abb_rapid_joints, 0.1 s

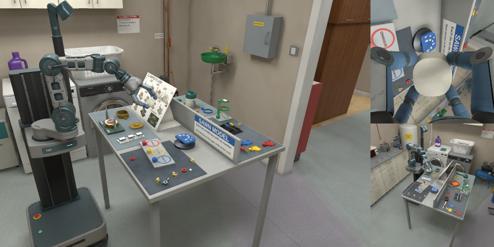R joints -34 -40 -11 112 15 34 27, 387 503 1140, 38 59 -71, 68 34 65, 70, tips 0 -44 157, 44 0 157, 0 45 157, -45 0 157. Torso joints 570. Base. Camera 1622 -86 1667, -75 50 -44, 55 84 3
MoveAbsJ [-34.4,-40.4,-11.3,112.4,15.2,34.4,26.6], vmax, fine, tool0;
g_MoveTo 69.9;
Set_thumb [0.0,-44.4,156.7];
Set_index [44.2,0.0,157.1];
Set_middle [0.0,44.6,157.2];
Set_ring [-44.7,0.0,157.2];
Set_torso [569.6];
Set_base [0.0,0.0,0.0];

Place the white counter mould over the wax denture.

MoveAbsJ [-34.2,-40.3,-11.2,112.3,14.9,34.4,26.6], vmax, fine, tool0;
g_MoveTo 55.1;
Set_thumb [0.0,-33.1,154.0];
Set_index [25.9,0.0,152.3];
Set_middle [0.0,25.4,152.4];
Set_ring [-25.5,0.0,152.4];
Set_base [-50.6,0.0,0.1];
